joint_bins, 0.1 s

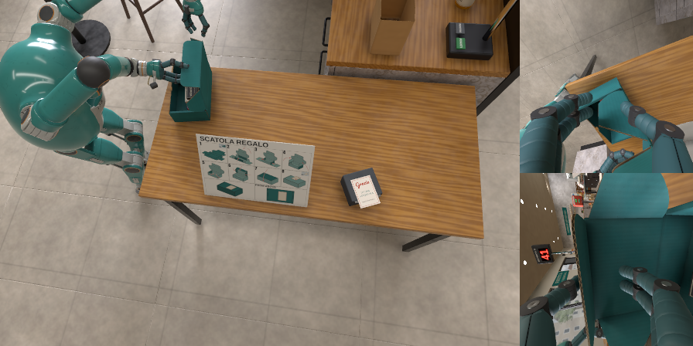R joints 143 27 -121 121 -139 91 144, 548 -18 218, 97 -11 -24, -24 2 -97, 49, tips 0 -40 145, 12 26 147, -12 27 147. L joints 115 52 -80 57 -66 95 -7, 604 183 214, -10 -19 -98, 78 -62 5, 38, tips 0 28 146, 12 -27 146, -12 -27 147. Torso joints 437. Base. Camera 848 -891 1364, -4 34 -94, 99 -11 -8

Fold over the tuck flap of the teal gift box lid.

134 137 136 133 141 120 119 102 128 129 128 128 128 128 128 128 128 128 128 128 129 128 128 128 78 128 128 128 128 128 128 128 128 128 128 128 128 128
